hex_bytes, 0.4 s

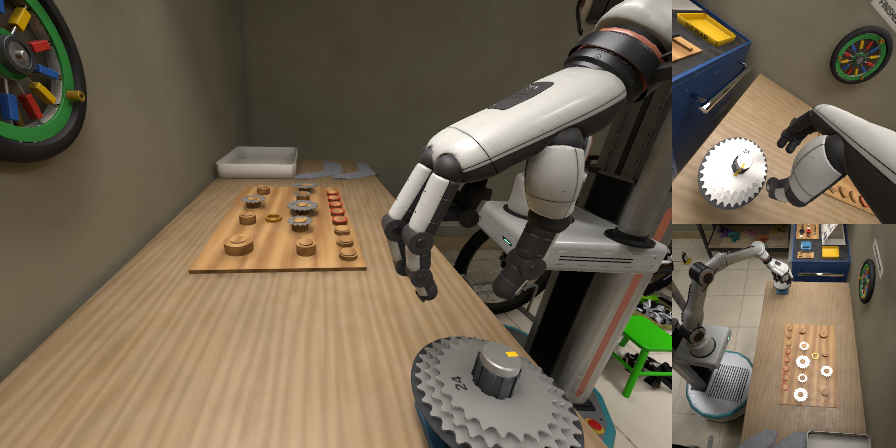R 132 160 252, -2 100 0, -100 -2 4, 58, tips 22 26 177, 34 106 178, 9 107 178, -14 57 94, -30 55 85. Base. Camera 319, 1 39 92, 100 -3 0

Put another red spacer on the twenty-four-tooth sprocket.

24A9968B47F68076839FB8008127F98017D88018007C87FA8018028068077FF7FF800800800
